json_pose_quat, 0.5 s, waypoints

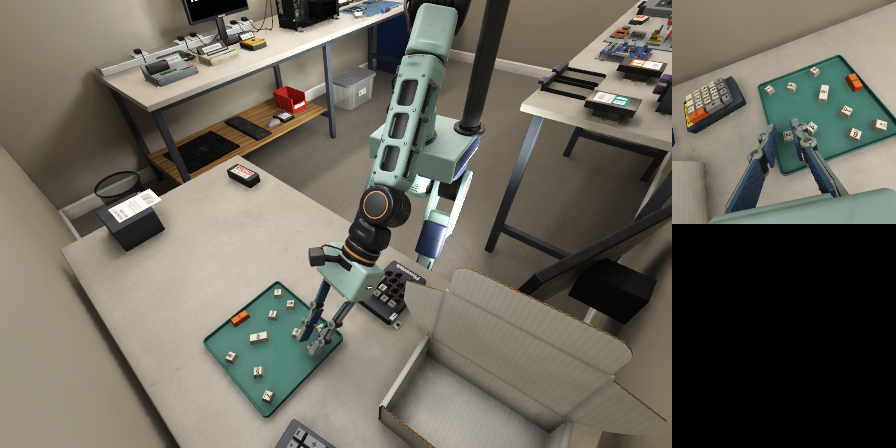R 688 137 49, 63 -16 -76, -25 -97 0, 24. Base. Camera 888 382 642, -55 -45 -70, -58 81 -7
{"arm": {"position": [0.688, 0.137, 0.049], "rotation": [0.044, 0.931, -0.116, 0.344], "gripper": 0.024}, "base": [0.000, 0.000, 0.000]}

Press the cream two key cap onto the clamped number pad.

{"arm": {"position": [0.690, 0.136, 0.042], "rotation": [0.046, 0.930, -0.118, 0.345]}}
